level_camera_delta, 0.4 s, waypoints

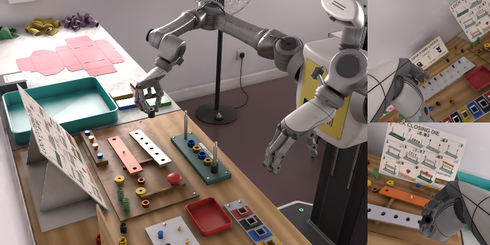R -115 761 1317, 10 94 -33, -95 -1 -30, 16, tips 16 33 134, 26 64 135, 8 67 136, -11 45 62. L 248 586 795, 0 100 0, 90 0 44, 104, tips 9 10 133, 25 -112 135, 7 -113 135, -11 -113 131. Base. Camera 882, 0 53 85, 100 0 0

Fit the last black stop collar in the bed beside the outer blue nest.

R588455481500494499485t501515496i499494498m499491496r500502499 L500500500500500500500 B500500500
